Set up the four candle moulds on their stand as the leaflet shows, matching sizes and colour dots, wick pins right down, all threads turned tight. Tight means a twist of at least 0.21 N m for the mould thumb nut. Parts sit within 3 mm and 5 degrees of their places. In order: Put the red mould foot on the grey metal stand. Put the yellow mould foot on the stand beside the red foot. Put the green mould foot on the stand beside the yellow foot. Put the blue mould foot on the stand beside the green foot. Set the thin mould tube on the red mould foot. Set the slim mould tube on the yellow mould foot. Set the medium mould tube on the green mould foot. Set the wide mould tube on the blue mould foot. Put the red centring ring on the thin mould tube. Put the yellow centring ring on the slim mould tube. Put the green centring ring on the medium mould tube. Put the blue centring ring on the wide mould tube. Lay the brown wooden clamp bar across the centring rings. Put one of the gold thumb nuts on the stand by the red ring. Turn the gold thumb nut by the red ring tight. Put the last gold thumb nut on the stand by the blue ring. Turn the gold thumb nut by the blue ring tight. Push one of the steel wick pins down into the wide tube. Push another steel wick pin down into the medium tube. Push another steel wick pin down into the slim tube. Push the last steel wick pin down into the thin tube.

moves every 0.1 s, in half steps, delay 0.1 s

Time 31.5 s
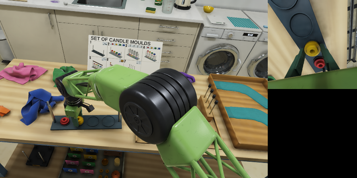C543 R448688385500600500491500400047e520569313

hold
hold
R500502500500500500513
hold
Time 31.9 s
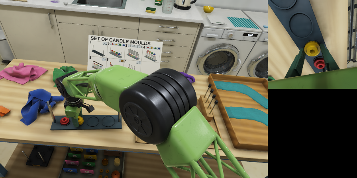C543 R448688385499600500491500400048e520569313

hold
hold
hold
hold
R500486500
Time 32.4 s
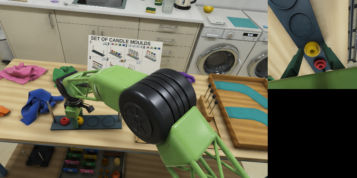C543 R448688385500600500491500400060e520569313

R500468500
R500440500
R502420501
R510404500
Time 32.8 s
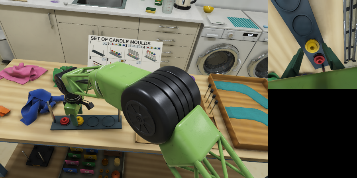C543 R447681385499600500491500400060e521566312

R520398503500502500516
R536404505498506499500
R552412507498506499500
R572428511500508500500
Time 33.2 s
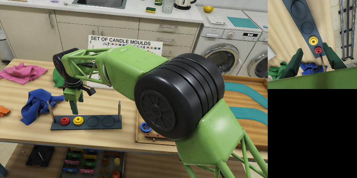C543 R452659385500600500489500401070e528555308

R586444512500510500500
R598466513498512499500
R602482514501512498500
R605494513501512498500
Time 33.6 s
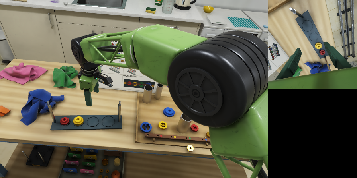C543 R471647388499600500482499402076e541542306

R605500513498514499500
R606506515498514499500
R606506515500512500500
R605504513500512500500
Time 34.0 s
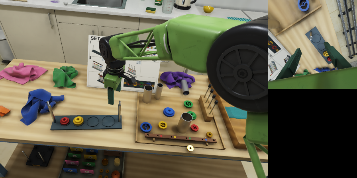C543 R494647391500600500472500404076e555533306

R605506513500512500500
R605506513500512500500
R606506515500514497500
R606506515500514497500
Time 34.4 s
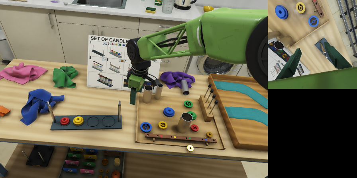C543 R518648394499600500463500407076e569527307

R605506513500512500500
R605504513500512500500
R605506513500514500500
R605506513500514500500
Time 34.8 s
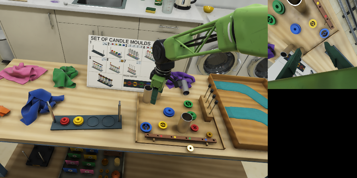C543 R542649397499600500454500411076e581523308

R606506515500512497500
R606508515500512497500
R605512513500512500500
R602522514500512500500
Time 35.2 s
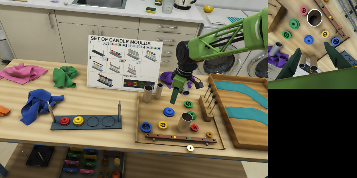C543 R565651400500600500445500417076e594521310

R596538512500512500500
R579560512501510498500
R564576508500508497500
R541588506
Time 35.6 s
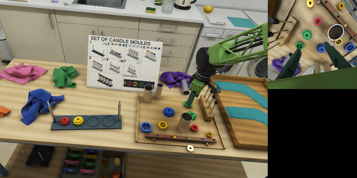C543 R587659402499600500438500422076e604523315

R523584502500502500500
R507562500
R502538501
R498518499
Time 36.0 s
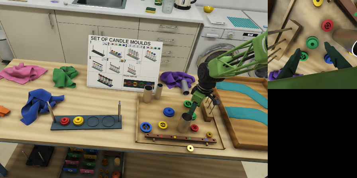C543 R593677403500600500436500423076e606530324

hold
hold
hold
R500508500
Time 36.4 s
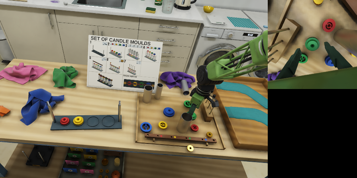C543 R592679403500600500436500423076e606531325

R500518500
R500530500
R500538500
R499534502
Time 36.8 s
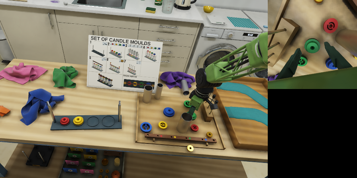C543 R592684403500600500436500423076e605533327

R499522502
R500508500
hold
hold
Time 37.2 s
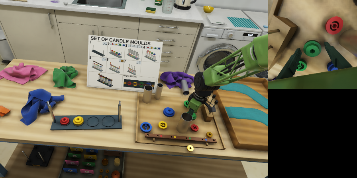C543 R592688403500600500436500423076e605536330

hold
R500500500500500500466
hold
hold
hold
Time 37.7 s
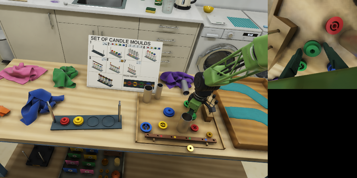C543 R592688403500600500436500423061e605536330

hold
hold
hold
hold
R500486500
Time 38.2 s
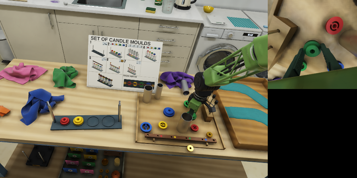C543 R592688403500600500436500423052e605536330

R500468500
R496442499
R490420500
R480406497500496500500
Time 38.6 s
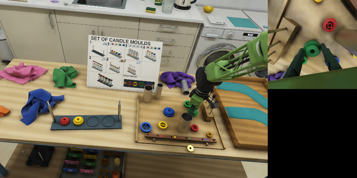C543 R592679403500600500436500423052e605532326

R466404495500494500500
R449412494500492500500
R434424491500488500500
R418438489500484500500
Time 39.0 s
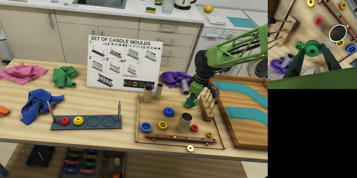C543 R583658402500600500440500420052e603523315

R408452486500484500500
R400470487499484502500
R398482486499482502500
R397490488500480500500
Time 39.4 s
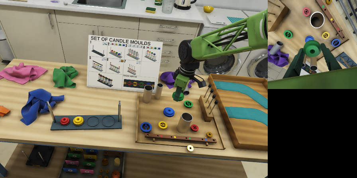C543 R562649399500600500451500413052e593520309

R396490485500482500500
R394492485500482500500
R394494485499482502500
R395494487499482502500
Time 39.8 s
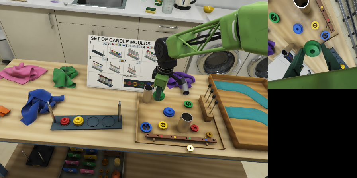C543 R538647396500600500464500407052e581522307

R396494485500480500500
R396492485502480501500
R395494487502482501500
R395494487500482500500
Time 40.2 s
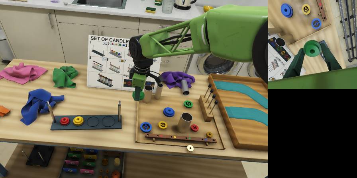C543 R515645393500600500479500402052e568526306

R394494485499482502500
R396498485499482502500
R398508486500482500500
R398524486502482501500
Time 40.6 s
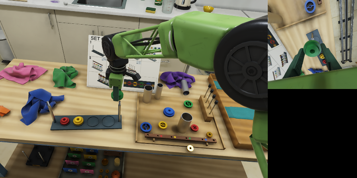C543 R491645390500600499493499400052e555532306

R405540486502484501500
R418560489500486500500
R432576491499488502500
R450590493499490502500
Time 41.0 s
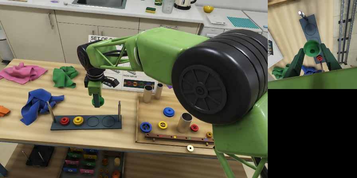C543 R471655387501600500505500400052e541543307

R468596496502494501500
R484596498
R494588498
R498562499
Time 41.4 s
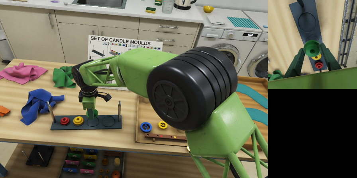C543 R465676386500600500508500400052e533554311

R500538500
R500516500
hold
hold
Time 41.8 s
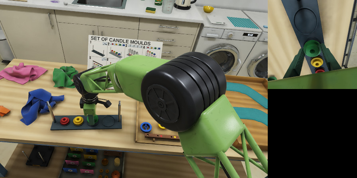C543 R465684386500600500508500400052e530558314

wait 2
R500502500
R500506500
R500510500
R500510500
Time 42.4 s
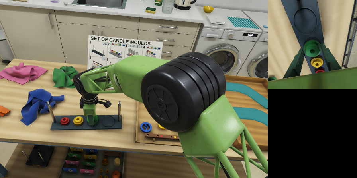C543 R465684386500600500508500400052e530559314

R500508500
R500508500
R500508500
R500508500
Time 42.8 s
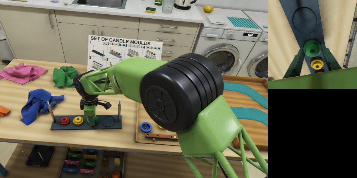C543 R465687386500600500508500400052e530560314

hold
hold
hold
R500500500500500500514
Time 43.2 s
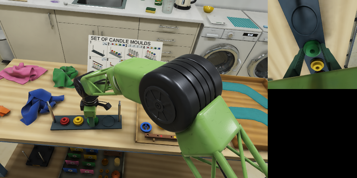C543 R465688386500600500508500400052e529560315

hold
hold
hold
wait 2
R500488500
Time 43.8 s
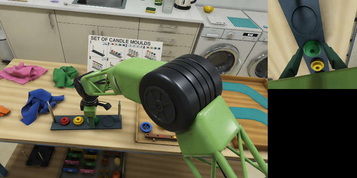C543 R465688386500600500508500400066e529560315

R500470500
R503442500
R504420501
R509404502500498500500
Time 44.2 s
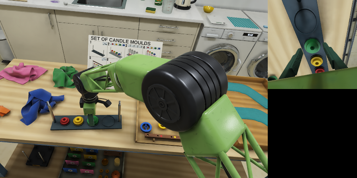C543 R465681386500600500508500400066e531557313

R518400503498496499516
R536406509498496499500
R553414512500496500500
R572432517500492500500
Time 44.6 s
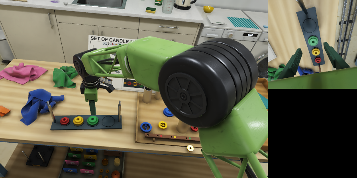C543 R469659387500600500511500401076e538546309

R587452520500490500500
R598476523500490500500
R602488521500490500500
R603502522498490499500
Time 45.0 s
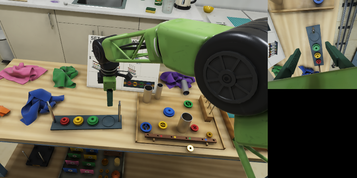C543 R488648391499600500517501402082e551536307

R602512524498490499500
R603516522500490500500
R603514522500490500500
R603512522501490498500
